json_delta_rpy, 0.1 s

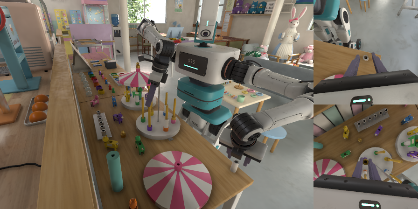R 450 33 188, 18 -19 -97, -73 -69 0, 20. L 299 429 71, -49 -12 -87, -23 97 0, 47. Base. Camera 826 596 549, -53 -70 -48, -81 59 2

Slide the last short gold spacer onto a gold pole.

{"right": {"position": {"x": -0.5, "y": 0.4, "z": -10.8}, "grip": 0.00}, "left": {"position": {"x": -0.2, "y": 0.0, "z": -5.3}}}
